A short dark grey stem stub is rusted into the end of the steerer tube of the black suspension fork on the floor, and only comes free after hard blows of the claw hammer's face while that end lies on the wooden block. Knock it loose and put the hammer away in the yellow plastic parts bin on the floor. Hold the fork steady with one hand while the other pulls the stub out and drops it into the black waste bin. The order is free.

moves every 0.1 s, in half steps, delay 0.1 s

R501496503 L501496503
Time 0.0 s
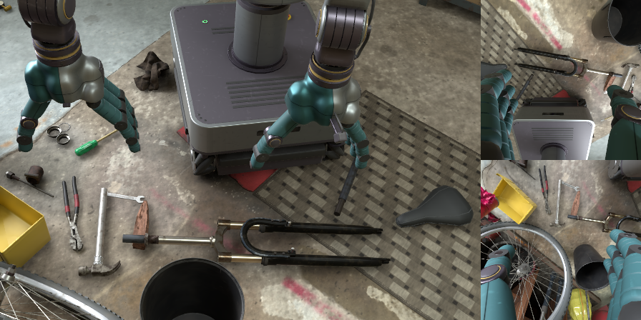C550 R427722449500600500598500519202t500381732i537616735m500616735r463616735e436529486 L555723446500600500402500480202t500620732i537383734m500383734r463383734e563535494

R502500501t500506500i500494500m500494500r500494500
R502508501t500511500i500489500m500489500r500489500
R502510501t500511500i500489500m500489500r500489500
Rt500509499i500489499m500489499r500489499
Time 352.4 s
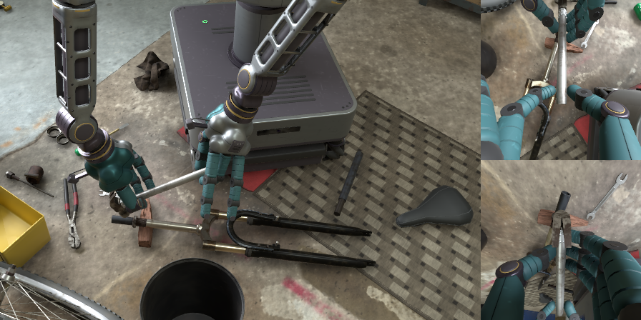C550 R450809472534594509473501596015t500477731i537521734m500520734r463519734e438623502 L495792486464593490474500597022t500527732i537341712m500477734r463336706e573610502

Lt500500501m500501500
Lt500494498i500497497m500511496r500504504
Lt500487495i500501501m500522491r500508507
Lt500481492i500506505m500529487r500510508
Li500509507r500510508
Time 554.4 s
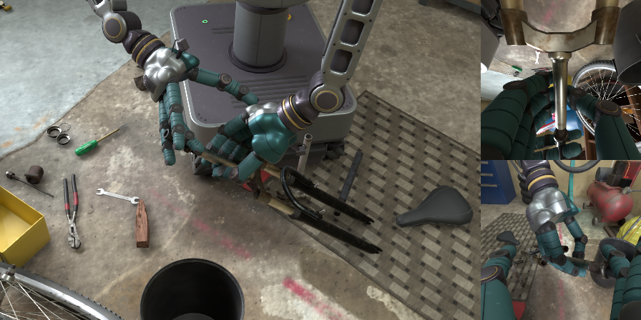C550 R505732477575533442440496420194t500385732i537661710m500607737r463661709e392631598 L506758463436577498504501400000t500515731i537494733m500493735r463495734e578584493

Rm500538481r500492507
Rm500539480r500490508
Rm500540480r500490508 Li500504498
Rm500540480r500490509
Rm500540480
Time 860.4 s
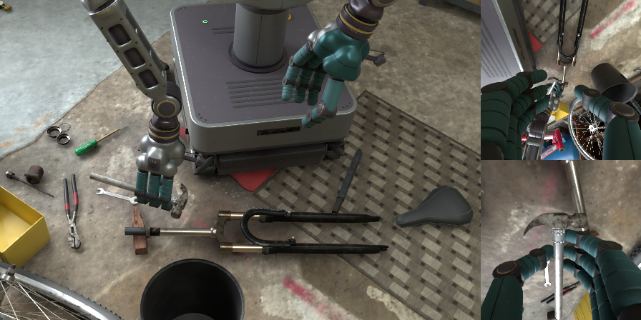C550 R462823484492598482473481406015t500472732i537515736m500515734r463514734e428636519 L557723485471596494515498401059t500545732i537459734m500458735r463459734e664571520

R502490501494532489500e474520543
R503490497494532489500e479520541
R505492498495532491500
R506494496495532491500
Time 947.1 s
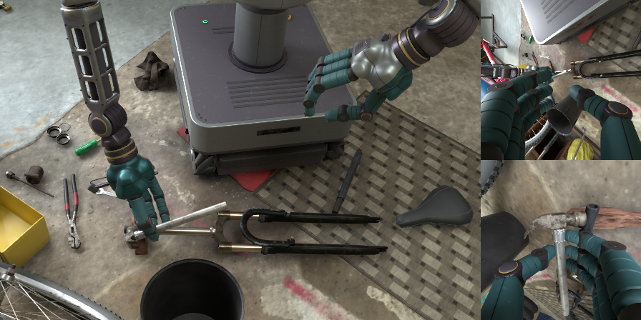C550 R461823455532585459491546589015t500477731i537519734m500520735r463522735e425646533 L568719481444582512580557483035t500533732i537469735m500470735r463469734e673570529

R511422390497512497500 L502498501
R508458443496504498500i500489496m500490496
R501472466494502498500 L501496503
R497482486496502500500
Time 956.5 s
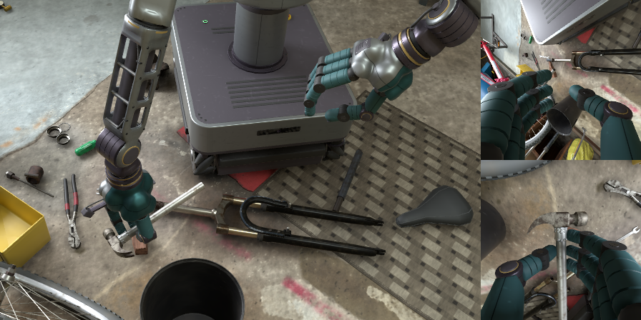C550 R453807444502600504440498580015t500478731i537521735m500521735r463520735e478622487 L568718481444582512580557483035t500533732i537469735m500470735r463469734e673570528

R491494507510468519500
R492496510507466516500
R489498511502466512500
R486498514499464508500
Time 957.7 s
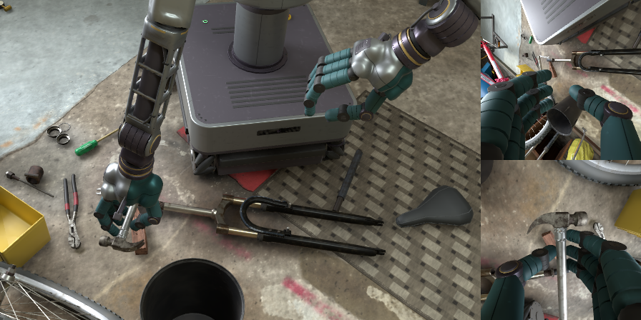C550 R445810451483599496403484518015t500478731i537521735m500521735r463520735e483620485 L568718481444582512580558483035t500533732i537469735m500470735r463469734e673570529

R487500516495464496500
R486500518495464496500
R487498516495464496500
R484500519495464496500
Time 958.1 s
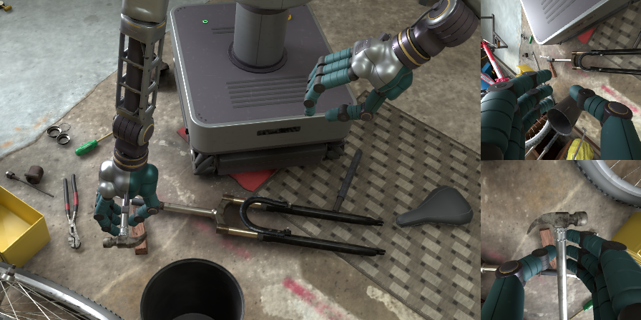C550 R442812454486598490401485491015t500477731i537521735m500521735r463520735e470618486 L568718481444582512580558483035t500533732i537469735m500470735r463469734e673570529

R482500517495464496500
R484502519495462496500
R482502518493462495500
R483504521495464496500
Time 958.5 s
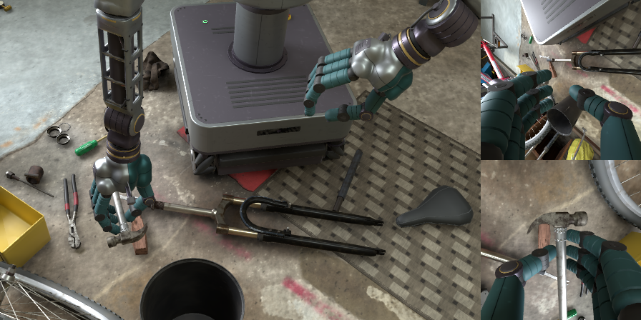C550 R439813458491598484407485465015t500477731i537521735m500521735r463520735e455618490 L568718481444582512580558483035t500533732i537469735m500470735r463469734e673570529

R482506523495464496500
R485506522496464494500
R481508525496464494500
R481508525495462496500
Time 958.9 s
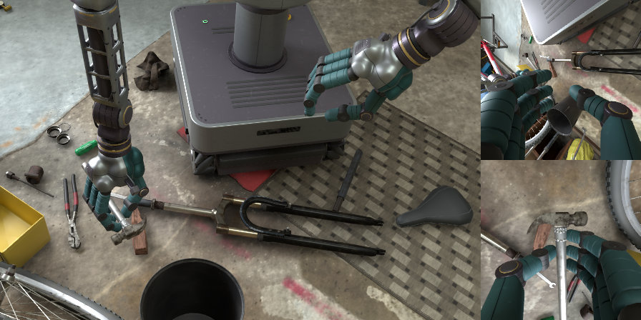C550 R435816462497598480420486442015t500477731i537521735m500521735r463520735e441620497 L568718481444582512580558483035t500533732i537469735m500470735r463469734e673570528

R481508525495462496500
R481508525495464496500
R480510527495464496500t500517492m500490496r500492497
R481510525495464496500
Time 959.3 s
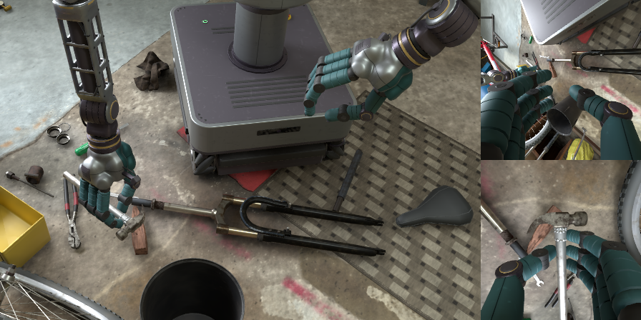C550 R432819466504598478438485423015t500477731i537521735m500521735r463520735e428625508 L567718481444582512580558483035t500533732i537469735m500470735r463469734e673570529

R482514523495466496500
R484520519495470496500
R488532514495482496500
R492538510496492498500
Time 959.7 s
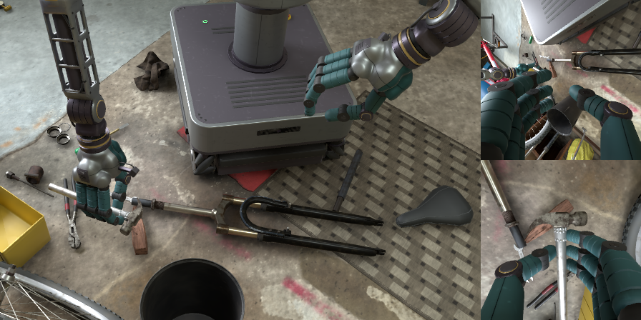C550 R429823470511597479460485410015t500477730i537521735m500521735r463520735e418633525 L568718481444582512580558483035t500533732i537469735m500470735r463469734e673570529

R498536506
R501528503
R500514504
hold
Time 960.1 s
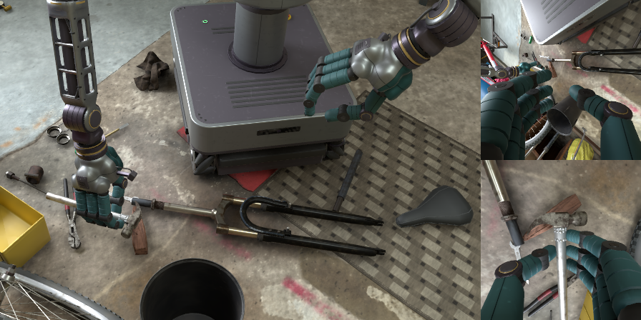C550 R428831471513597480463486408015t500477730i537521735m500521735r463520734e423646537 L567718481444582512580557483035t500533732i537469735m500470735r463469734e673570528

hold
hold
hold
hold
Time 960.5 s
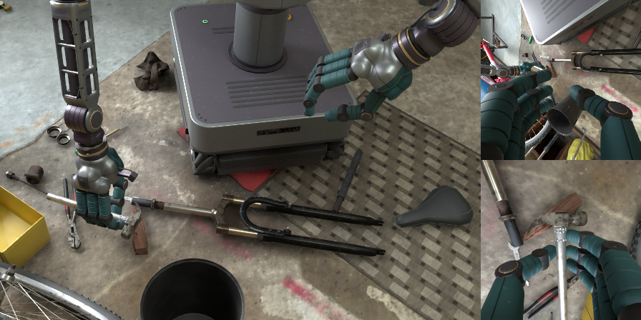C550 R428833472513597478463485408015t500477730i537521735m500521735r463520734e423647537 L567718481444582512580557483035t500533732i537469735m500470735r463469734e673570528

hold
R504494500499500497500
hold
hold
hold
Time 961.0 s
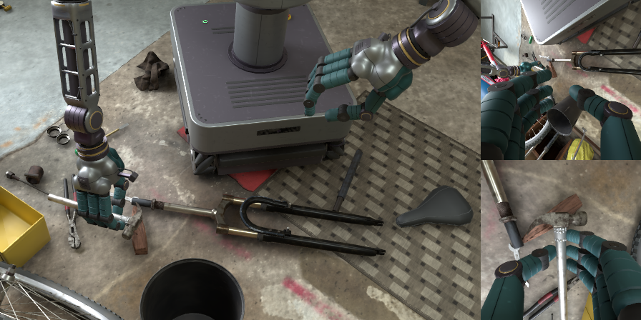C550 R429833472514597479463485408015t500477730i537521735m500521735r463520734e424648538 L567718481444582512580557483035t500533732i537469735m500470735r463469734e673570528

hold
hold
R505498504496502500500
R510506506493502501500
R511512509491502501500
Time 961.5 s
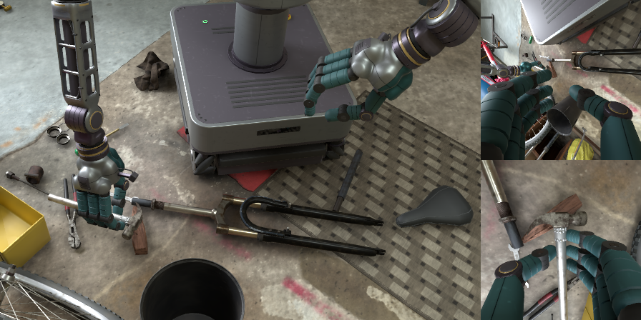C550 R428833471513597477462484409015t500478730i537521735m500521735r463520734e424648538 L568718481444582512580557483035t500533732i537469735m500470735r463469734e673570528

R507512505
R502512505496500500500
R504510502e529524503
R501504503e521514496
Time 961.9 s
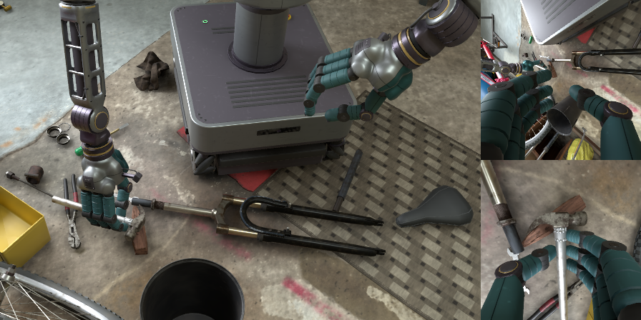C550 R430837473513596474462480410015t500477730i537521735m500521735r463520734e427653543 L568718481444582512580557483035t500533732i537469735m500470735r463469734e673570528

Rm500491497r500492498e509506495
hold
R502494501
hold
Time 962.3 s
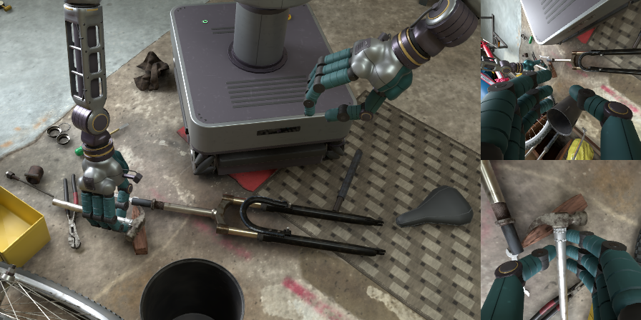C550 R430838473513595473462480410015t500477730i537520735m500520735r463520735e430655543 L567718481444582512580557483035t500533732i537469735m500470735r463469734e673570528

hold
Re504502491
hold
R499494502e505498483
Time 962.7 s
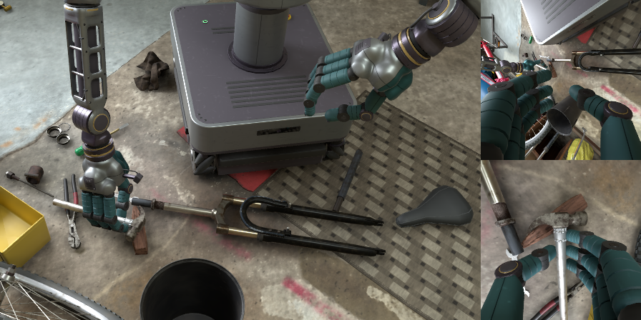C550 R430838473513595473462480410015t500477730i537520735m500520735r463520735e430654543 L567718481444582512580557483035t500533732i537469735m500470735r463469734e673570528

Re506498481
R500494500
Re507498483
hold
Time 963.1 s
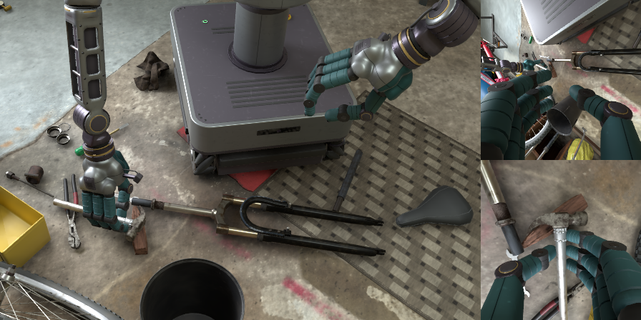C550 R430839473513595473462479410015t500477730i537520735m500520735r463520735e430654541 L567718481444582512580557483035t500533732i537469735m500470735r463469734e673570528

R499494502
Re508498481
hold
R499494502
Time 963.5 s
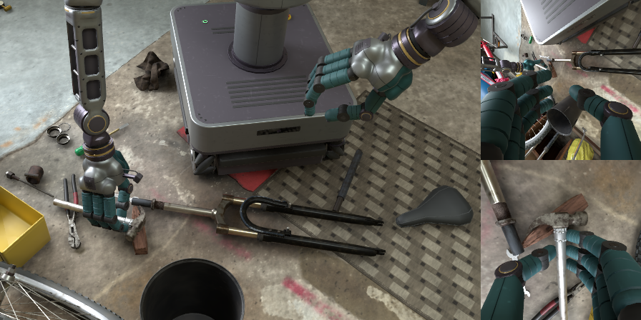C550 R430839473513595473462479410015t500477730i537520735m500520735r463520735e431653539 L567718481444582512580557483035t500533732i537469735m500470735r463469734e673570528

R500498506502500496500e519508490
R498502504500500494500t500513495i500492497m500494498r500494498e528516494
R499500497498500495500t500504499i500498500m500498500r500498500e525514497
Rt500499500i500501500m500501500r500501500
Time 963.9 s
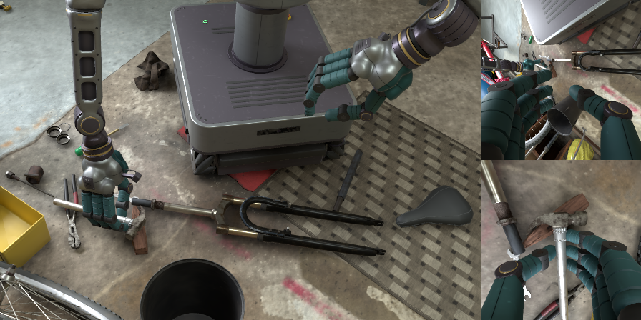C550 R430839473515595472461480410015t500477730i537520735m500520735r463520735e433654538 L567718481444582512580557483035t500533732i537469735m500470735r463469734e673570528

Rt500498500i500502500m500502500r500502500
Rt500498500i500503500m500502500r500502500
Rt500498500i500503500m500503500r500503500
Rt500493500i500508500m500507500r500508500
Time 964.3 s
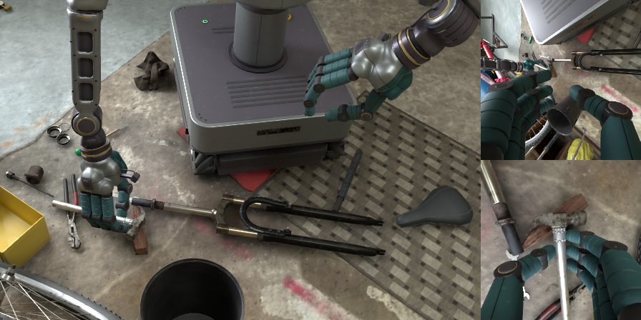C550 R430839472516595472461480410019t500475731i537522735m500522735r463522736e434654538 L568718481444582512580557483035t500533732i537469735m500470735r463469734e673570528

R501496503t500492500r500508499
Rt500494501r500506499
Rt500498501
hold
